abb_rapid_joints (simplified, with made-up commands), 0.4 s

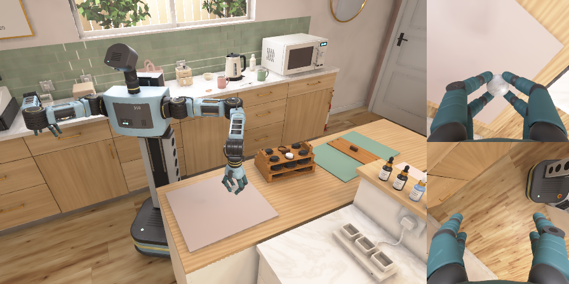R joints 98 26 84 116 83 89 -52, 78 -591 182, 0 0 -100, 0 100 0, 112, tips 19 -66 131, 19 66 131, -19 66 131, -19 -66 131. L joints 83 98 -87 97 -90 85 66, 368 545 127, 1 1 -100, 40 92 1, 14, tips 19 14 129, 19 -16 130, -19 -13 129, -19 17 130. Torso joints 681. Base. Camera 1211 612 916, -83 -15 -54, -15 99 -4
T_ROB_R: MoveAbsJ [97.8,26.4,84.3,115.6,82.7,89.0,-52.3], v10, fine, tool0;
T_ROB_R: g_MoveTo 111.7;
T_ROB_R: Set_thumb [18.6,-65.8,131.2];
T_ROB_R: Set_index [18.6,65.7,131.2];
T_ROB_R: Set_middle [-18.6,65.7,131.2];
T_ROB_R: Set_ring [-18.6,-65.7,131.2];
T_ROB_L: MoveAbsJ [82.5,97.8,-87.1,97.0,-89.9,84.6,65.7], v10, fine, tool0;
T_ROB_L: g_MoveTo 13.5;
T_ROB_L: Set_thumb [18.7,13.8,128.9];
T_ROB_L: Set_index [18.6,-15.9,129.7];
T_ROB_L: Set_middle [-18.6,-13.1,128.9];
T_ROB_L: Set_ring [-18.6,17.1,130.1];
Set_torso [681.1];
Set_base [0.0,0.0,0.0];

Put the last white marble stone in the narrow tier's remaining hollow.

T_ROB_R: MoveAbsJ [97.8,26.4,84.3,115.6,82.7,89.0,-52.2], v10, fine, tool0;
T_ROB_L: MoveAbsJ [86.9,116.3,-86.7,97.2,-88.6,90.1,63.0], v300, fine, tool0;
T_ROB_L: g_MoveTo 0.1;
T_ROB_L: Set_thumb [18.1,5.8,126.2];
T_ROB_L: Set_index [18.6,3.0,121.7];
T_ROB_L: Set_middle [-18.6,0.3,123.0];
T_ROB_L: Set_ring [-18.6,-2.7,121.8];
Set_base [-0.1,0.1,0.0];
